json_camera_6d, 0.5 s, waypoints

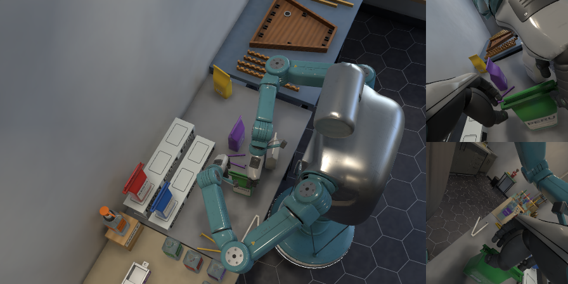R 162 142 1562, 6 45 89, -36 84 -40, 29, tips 16 23 124, 21 67 125, 3 67 125. L 56 116 1600, 25 43 87, -6 90 -43, 23, tips 14 -27 124, 20 -67 126, 4 -63 125. Base. Camera 1641, -6 -45 -89
{"right": {"position": [0.162, 0.142, 1.562], "rotation": [0.933, 0.293, -0.210, -0.356, 0.845, -0.400], "gripper": 0.029, "thumb": [0.016, 0.023, 0.124], "index": [0.021, 0.067, 0.125], "middle": [0.003, 0.067, 0.125]}, "left": {"position": [0.056, 0.116, 1.600], "rotation": [0.967, -0.053, -0.250, -0.062, 0.901, -0.429], "gripper": 0.023, "thumb": [0.014, -0.027, 0.124], "index": [0.020, -0.067, 0.126], "middle": [0.004, -0.063, 0.125]}, "base": [0.000, 0.000, 0.000]}

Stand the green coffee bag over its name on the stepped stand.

{"right": {"position": [0.179, 0.067, 1.509], "rotation": [0.933, 0.293, -0.209, -0.355, 0.845, -0.400], "gripper": 0.028, "thumb": [0.015, 0.025, 0.124], "index": [0.021, 0.069, 0.125], "middle": [0.004, 0.068, 0.125]}, "left": {"position": [0.087, 0.125, 1.595], "rotation": [0.969, 0.097, -0.229, -0.189, 0.885, -0.424], "gripper": 0.025, "thumb": [0.015, -0.026, 0.124], "index": [0.021, -0.067, 0.126], "middle": [0.004, -0.066, 0.125]}, "base": [0.000, 0.000, 0.000]}
